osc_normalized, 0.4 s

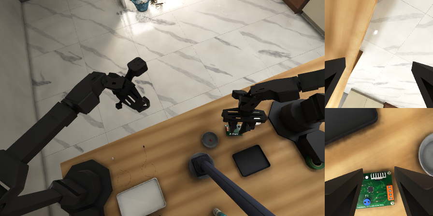R 80 -174 67, -36 15 -92, 33 94 3, 31. L 281 146 177, -3 -44 -90, 89 41 -22, 66. Camera 16 130 735, 35 -7 -93, -30 -95 -4

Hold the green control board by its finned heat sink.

[0.038, -0.012, -0.218, -0.061, -0.054, 0.045, 0.06, 0.001, -0.002, 0.001, 0.000, 0.000, 0.000, -1.00]
